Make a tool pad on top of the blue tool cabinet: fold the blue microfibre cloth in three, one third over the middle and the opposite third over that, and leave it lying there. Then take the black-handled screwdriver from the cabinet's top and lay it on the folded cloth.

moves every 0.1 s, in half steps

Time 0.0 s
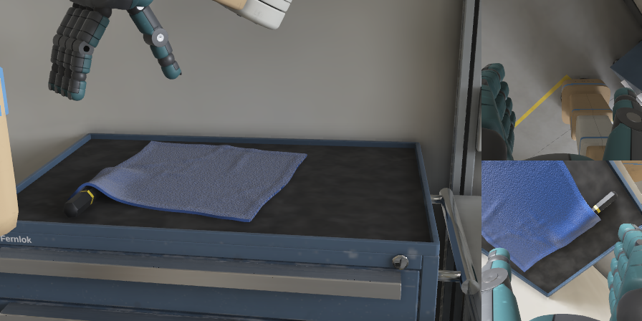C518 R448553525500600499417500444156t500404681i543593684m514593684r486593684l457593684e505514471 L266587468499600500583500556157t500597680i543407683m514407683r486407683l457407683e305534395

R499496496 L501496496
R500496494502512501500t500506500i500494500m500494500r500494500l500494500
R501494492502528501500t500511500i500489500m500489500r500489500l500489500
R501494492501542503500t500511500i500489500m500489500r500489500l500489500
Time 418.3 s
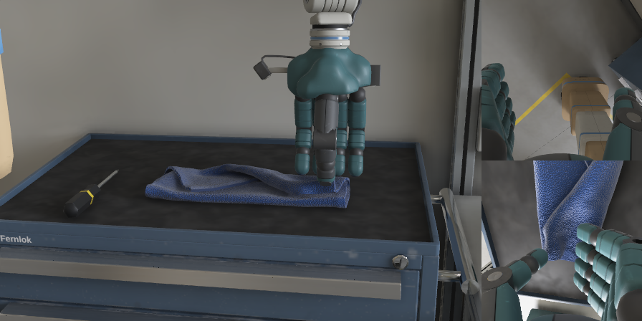C518 R529587502497599484519516597041t500465680i543532683m514532683r486532683l457532683e536476441 L266576468499600500583500556157t500597680i543407683m514407683r486407683l457407683e305523394

R499494489
R499490491
R500484494
R501476498
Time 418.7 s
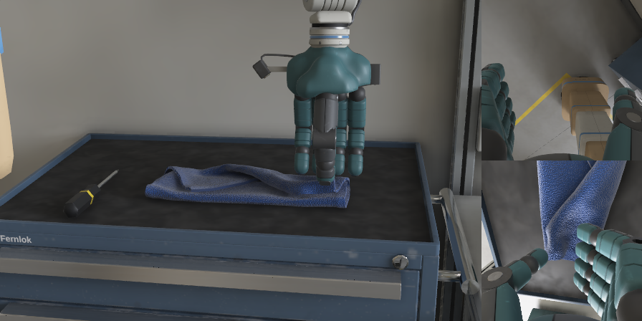C518 R529586501497599484519516597042t500465680i543532683m514532683r486532683l457532683e535473441 L266576468499600500583500556157t500597680i543407683m514407683r486407683l457407683e305523394

R500470500
R501462503
R502458505
R503458510
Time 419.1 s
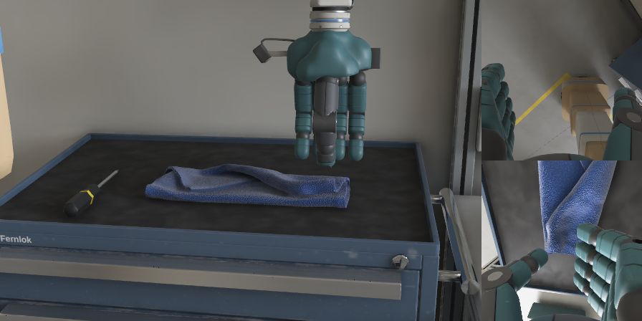C518 R529579502497599484519516597042t500465680i543532683m514532683r486532683l457532683e533465444 L266576468499600500583500556157t500597680i543407683m514407683r486407683l457407683e304523394

R503462510
R503474503
hold
hold
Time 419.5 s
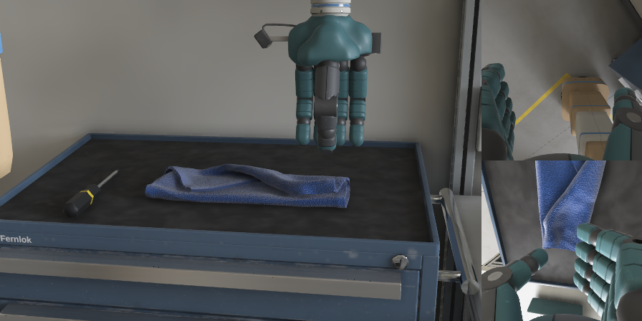C518 R530575505497599484519516597042t500465680i543532683m514532683r486532683l457532683e531461447 L266576468499600500583500556157t500597680i543407683m514407683r486407683l457407683e305523394

hold
hold
hold
R498490489
R498490489
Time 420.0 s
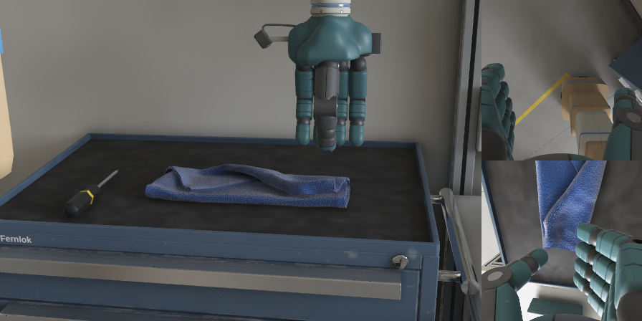C518 R530575505497599484519516597042t500465680i543532683m514532683r486532683l457532683e531460447 L266576468499600500583500556157t500597680i543407683m514407683r486407683l457407683e305523394

hold
hold
R476490496498512499500t500499500i500501500m500501500r500501500l500501500
R448490503496524499500
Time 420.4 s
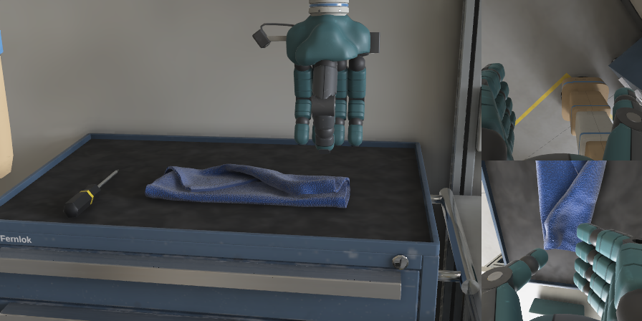C518 R528575505496599483523517596042t500465680i543532683m514532683r486532683l457532683e531461447 L266576468499600500583500556157t500597680i543407683m514407683r486407683l457407683e305523394

R425488508501534496500
R414488510507542492500
R409490511511544491500
R412492510515542494500
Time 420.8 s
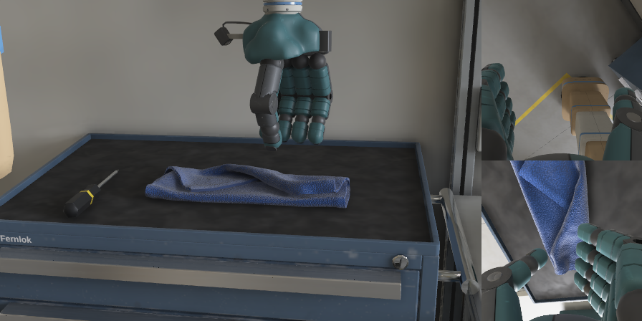C518 R510574508498599488550512586043t500464680i543533683m514533683r486533683l457533683e531462449 L266576468499600500583500556157t500597680i543407683m514407683r486407683l457407683e305523394

R418498505516540497500
R423502501515538501500
R426506500510538501500
R427510502506538500500
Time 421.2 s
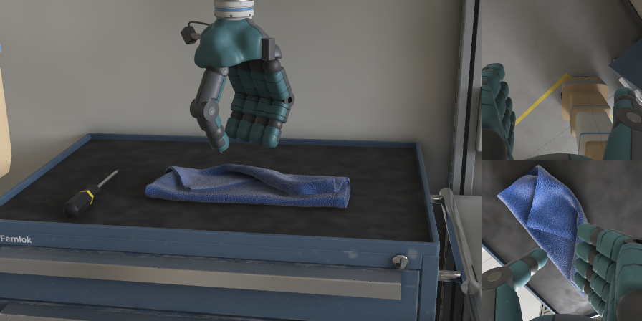C518 R492575510498600498573503568043t500464680i543533683m514533683r486533683l457533683e532470448 L266576468499600500583500556157t500597680i543407683m514407683r486407683l457407683e305523394

R425512504503538499500
R427512502503536499500
R436508501503530499500
R449506499503524499500
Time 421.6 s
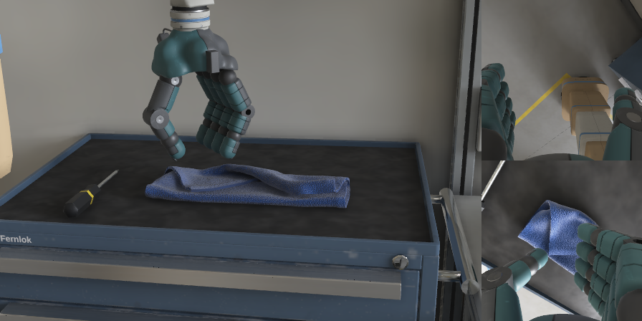C518 R479578512500600500587500548043t500464680i543533683m514533683r486533683l457533683e529496448 L266576468499600500583500556157t500597680i543407683m514407683r486407683l457407683e305523394

R471502498500514500500
hold
hold
hold
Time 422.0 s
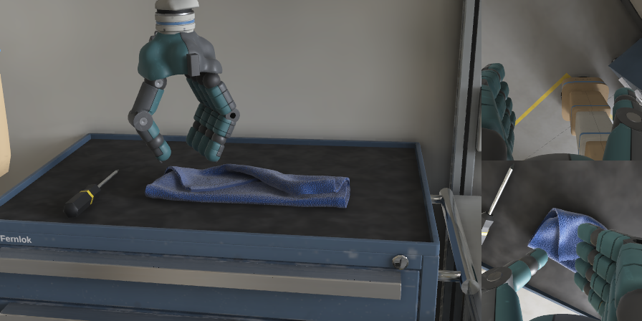C518 R473579512500600500591500541043t500464680i543533683m514533683r486533683l457533683e526502448 L266576468499600500583500556157t500597680i543407683m514407683r486407683l457407683e305523394

hold
hold
R501496498
R500498500
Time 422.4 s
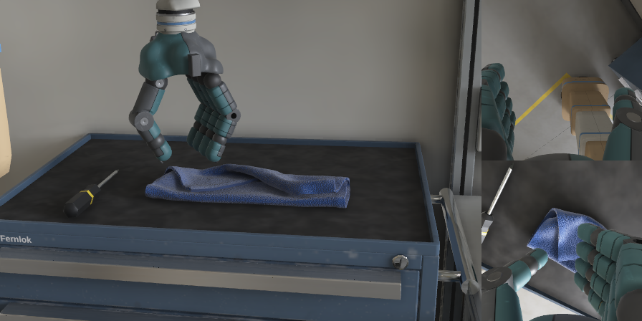C518 R473579513500600500591500541043t500464680i543533683m514533683r486533683l457533683e526502448 L266576468500600500583500556157t500597680i543407683m514407683r486407683l457407683e305523394

hold
hold
hold
R503504497503506497500
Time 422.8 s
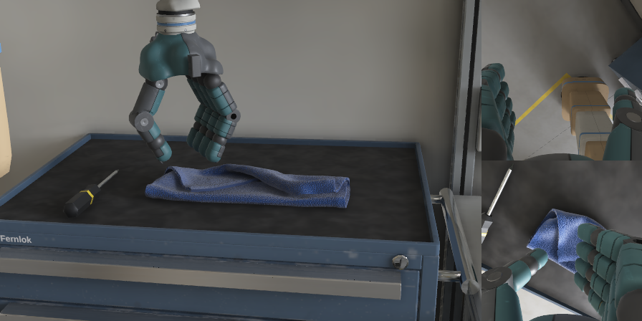C518 R473580513500600500591500541043t500464680i543533683m514533683r486533683l457533683e526502448 L266576468499600500583500556157t500597680i543407683m514407683r486407683l457407683e305523394

R503514497505514493500
R503522497503522492500
R503524499503526491500
R503526499505522491500
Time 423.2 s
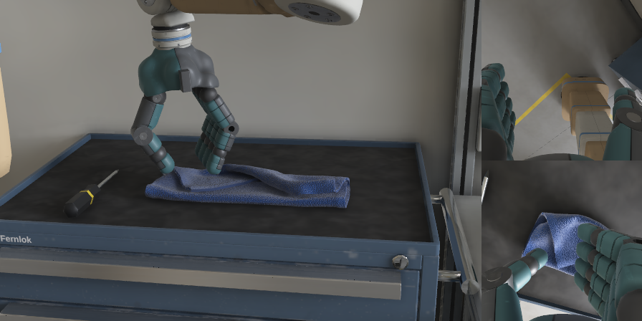C518 R474585513506600502596494527043t500464680i543533683m514533683r486533683l457533683e523511447 L266576468499600500583500556157t500597680i543407683m514407683r486407683l457407683e305523394

R503524499503514492500
R503522497501508496500
R499518496
R499510496
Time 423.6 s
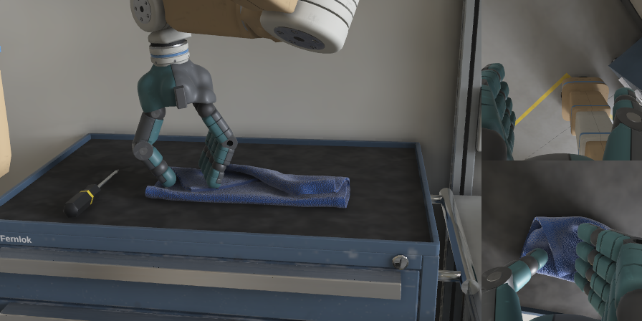C518 R474591513509600502598491519043t500464680i543533683m514533683r486533683l457533683e519518445 L266576468499600500583500556157t500597680i543407683m514407683r486407683l457407683e305523394

hold
hold
R503494497t500502500i500498500m500498500r500498500l500498500
R507494498t500508500i500492500m500492500r500492500l500492500
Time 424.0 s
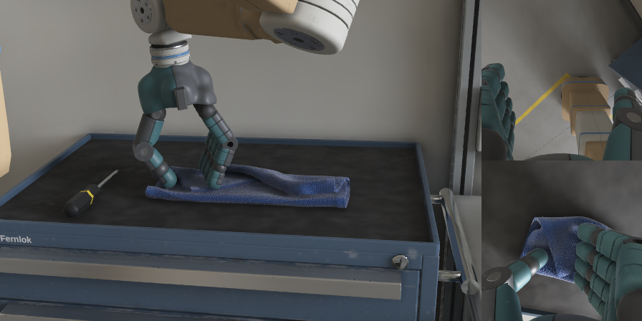C518 R475591513509600502598491519042t500465680i543532683m514532683r486532683l457532683e519518445 L266576468499600500583500556157t500597680i543407683m514407683r486407683l457407683e305523394

R507494498t500504499i500498500m500498500r500498500l500498500
R507494498t500516496i500494499m500494499r500494499l500494499
R507494498t500526490i500489497m500489497r500489497l500489497
R507492498t500528489i500487496m500487496r500487496l500487496
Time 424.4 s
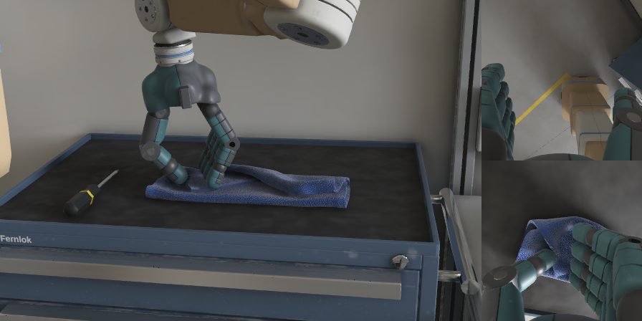C518 R476591514509600502598491519016t500481676i543523682m514523682r486523682l457523682e520517445 L266576468499600500583500556157t500597680i543407683m514407683r486407683l457407683e305523394

R505492498t500522491i500489497m500489497r500489497l500489497
R505494498t500489506i500502502m500502502r500502502l500502502
Rt500492506i500503502m500503502r500503502l500503502
Rt500499503i500499501m500499501r500499501l500499501
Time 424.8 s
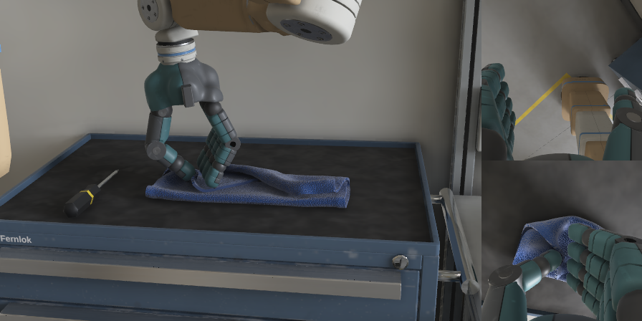C518 R477590514509600502598491519009t500485676i543520682m514520682r486520682l457520682e521516445 L266576468499600500583500556157t500597680i543407683m514407683r486407683l457407683e305523394

Rt500489505i500503502m500503502r500503502l500503502
hold
hold
Rt500493502
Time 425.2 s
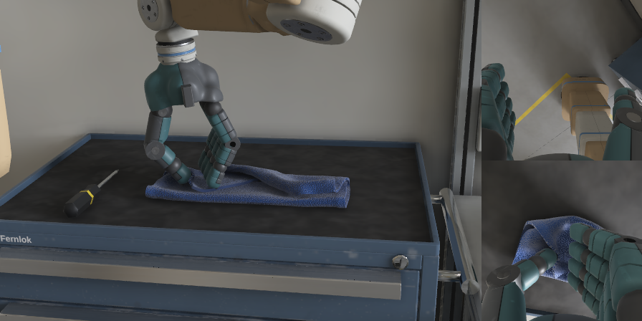C518 R477590514509600502598491519019t500477680i543522684m514522684r486522684l457522684e521516445 L266576468499600500583500556157t500597680i543407683m514407683r486407683l457407683e305523394

hold
hold
hold
R501500496t500504500i500496500m500496500r500496500l500496500
R503502497t500505500i500495500m500495500r500495500l500495500
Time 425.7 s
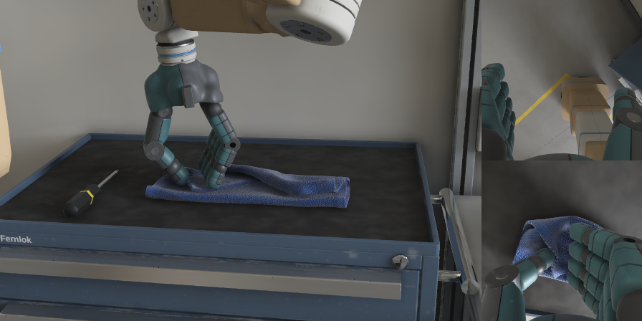C518 R477591514509600502598491519019t500476680i543521684m514521684r486521684l457521684e521516445 L266576468499600500583500556157t500597680i543407683m514407683r486407683l457407683e305523394

R503502497i500494500m500494500r500494500l500494500
R503500497t500505500i500494500m500494500r500494500l500494500
R503498497t500505500i500494500m500494500r500494500l500494500
Rt500505500i500494500m500494500r500494500l500494500
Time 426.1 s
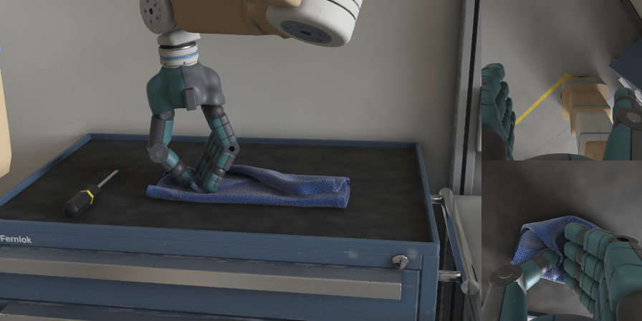C518 R478592514509600502598491519007t500481680i543514684m514514684r486514684l457514684e521516445 L266576468499600500583500556157t500597680i543407683m514407683r486407683l457407683e305523394

Rt500505500i500494500m500494500r500494500l500494500
R501496498t500505500i500494500m500494500r500494500l500494500
Rt500505500i500494500m500494500r500494500l500494500
Rt500505500i500494500m500494500r500494500l500494500
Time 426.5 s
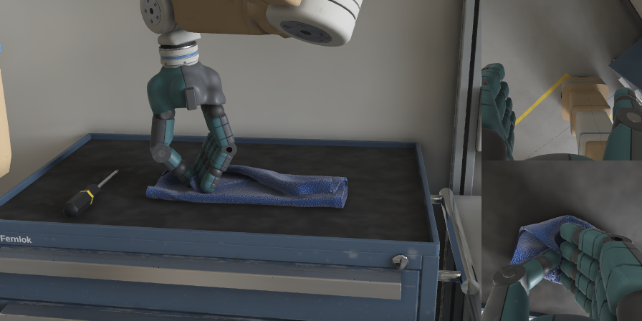C518 R478591514509600502598491519000t500485681i543508684m514508684r486508684l457508684e521516445 L266576468499600500583500556157t500597680i543407683m514407683r486407683l457407683e305523394

Rt500503500i500495499m500495499r500495499l500495499
Rt500512495i500494497m500494497r500494497l500494497
Rt500524489i500489495m500489495r500489495l500489495
Rt500532483i500485493m500485493r500485493l500485493
Rt500531483
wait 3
R495488496499502502500
R491480495499504504500
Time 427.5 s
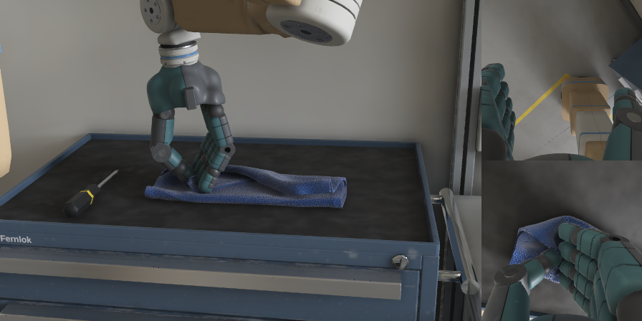C518 R478591514509600502598491519000t500486681i543506684m514506684r486506684l457506684e521516445 L266576468499600500583500556157t500597680i543407683m514407683r486407683l457407683e305523394

R489476496498508506500
R486478497500510506500
R480484497500512506500
R478488497500516506500
